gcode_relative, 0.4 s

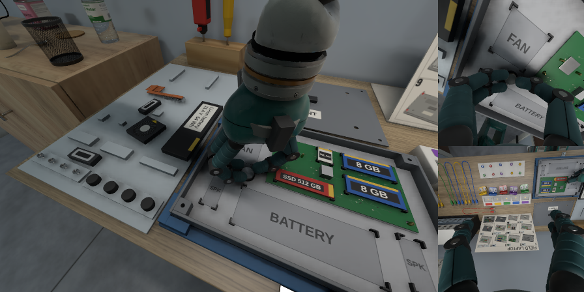R 398 -388 484, 0 0 -100, 0 100 0, 126, tips 0 -75 146, 12 74 147, -12 74 147. L 322 38 18, -2 3 -100, 50 -87 -3, 10, tips 0 15 130, 12 -11 130, -12 -13 130. Base. Head 22 49. Camera 179 29 236, 61 24 -75, 37 -93 0

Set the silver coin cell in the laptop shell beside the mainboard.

T2 G91 G1 X0.0 Y0.0 Z0.0 A0.0 B0.0 C0.0 S17.4
T2 M100 (thumb) 0.0 7.1 1.6
T2 M100 (index) 0.0 -5.6 1.4
T2 M100 (middle) 0.0 -8.2 1.7
